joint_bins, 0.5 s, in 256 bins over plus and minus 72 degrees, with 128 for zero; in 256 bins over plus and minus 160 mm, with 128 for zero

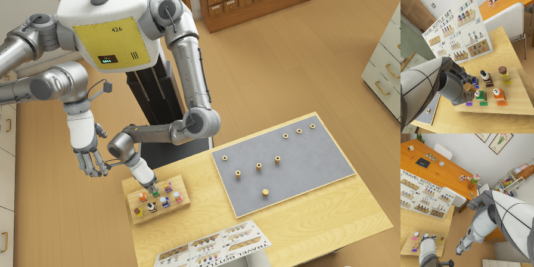R joints 99 42 -65 104 -109 94 -98, 562 10 548, 0 0 -100, 100 0 0, 104, tips 9 -10 133, 25 112 135, 7 113 135, -11 113 131. L joints 64 23 -101 108 37 -102 149, 520 28 139, -1 1 -100, -76 -64 0, 16, tips 16 -33 134, 25 -66 135, 7 -65 135, -11 -47 60. Torso joints 877. Base. Camera 951 365 1253, -51 -9 -86, 5 99 -13

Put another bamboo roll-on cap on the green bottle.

128 128 128 128 128 128 128 255 128 128 128 128 128 128 128 128 128 128 128 128 127 127 127 126 127 129 128 3 128 128 128 128 128 128 128 128 128 128 128 128 128 128 128 128
